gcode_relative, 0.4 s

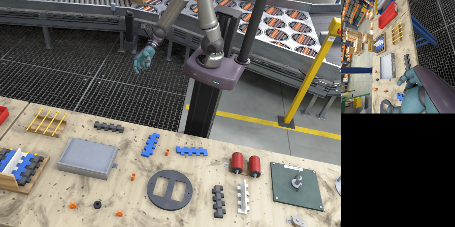R 344 -241 287, 82 56 -12, 35 -66 -66, 31, tips 15 14 124, 15 78 125, 6 44 74, -10 40 66, -21 39 59. Base. Camera 1429 336 1163, -68 -25 -68, -44 89 11

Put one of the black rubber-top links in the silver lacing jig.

G91 G1 X62.9 Y54.0 Z-68.0 A7.3 B20.1 C15.7 S28.9
M100 (thumb) 0.0 3.4 0.1
M100 (index) -0.8 -1.5 -0.2
M100 (middle) 0.0 0.0 0.3
M100 (ring) 0.0 0.3 0.8
M100 (little) -0.8 0.5 0.3
